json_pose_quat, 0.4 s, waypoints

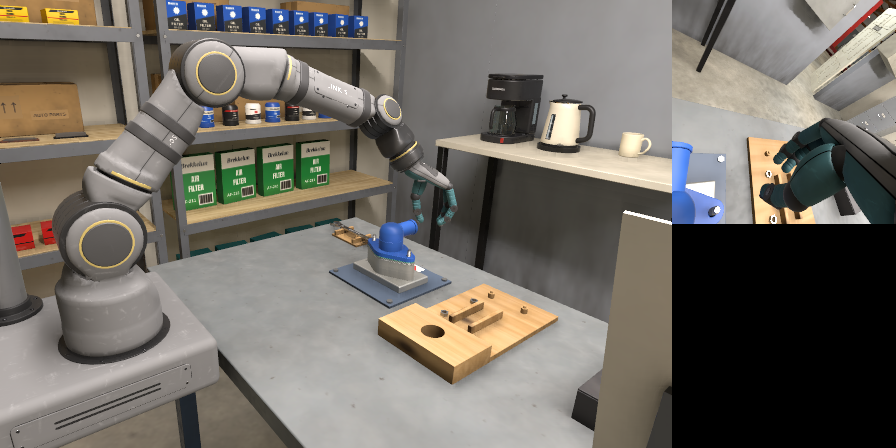R 613 -102 977, 0 -1 -100, 73 -69 1, 24, tips 13 20 105, 17 57 105, 3 57 105. Base. Camera -43 -661 1266, 57 75 -34, 80 -60 2
{"arm": {"position": [0.613, -0.102, 0.977], "rotation": [0.005, 0.918, 0.396, -0.002], "gripper": 0.024, "thumb": [0.013, 0.020, 0.105], "index": [0.017, 0.057, 0.105], "middle": [0.003, 0.057, 0.105]}, "base": [0.000, 0.000, 0.000]}

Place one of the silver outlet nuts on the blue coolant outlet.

{"arm": {"position": [0.624, -0.150, 0.972], "rotation": [0.004, 0.836, 0.549, -0.001], "gripper": 0.019, "thumb": [0.013, 0.021, 0.104], "middle": [0.003, 0.057, 0.106]}, "base": [0.000, 0.001, 0.000]}
